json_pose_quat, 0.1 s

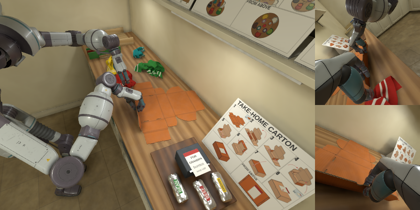R 679 32 918, 12 -2 -99, 99 -9 12, 0, tips 21 47 152, 30 63 153, 5 69 153. L 584 256 961, 11 4 -99, -45 89 -2, 40, tips 21 -28 153, 30 -88 154, 6 -88 155. Base. Camera 748 -696 1659, 5 71 -70, 100 -6 2
{"right": {"position": [0.679, 0.032, 0.918], "rotation": [0.048, 0.739, 0.671, 0.038], "gripper": 0.000, "thumb": [0.021, 0.047, 0.152], "index": [0.030, 0.063, 0.153], "middle": [0.005, 0.069, 0.153]}, "left": {"position": [0.584, 0.256, 0.961], "rotation": [0.056, -0.232, 0.971, 0.005], "gripper": 0.040, "thumb": [0.021, -0.028, 0.153], "index": [0.030, -0.088, 0.154], "middle": [0.006, -0.088, 0.155]}, "base": [0.000, 0.000, 0.000]}

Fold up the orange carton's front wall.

{"right": {"position": [0.680, 0.032, 0.916], "rotation": [0.047, 0.742, 0.668, 0.037], "thumb": [0.034, 0.072, 0.142], "index": [0.029, 0.056, 0.150], "middle": [0.007, 0.055, 0.146]}, "left": {"position": [0.587, 0.245, 0.958], "rotation": [0.060, -0.148, 0.987, 0.004], "index": [0.030, -0.087, 0.154], "middle": [0.006, -0.088, 0.154]}}
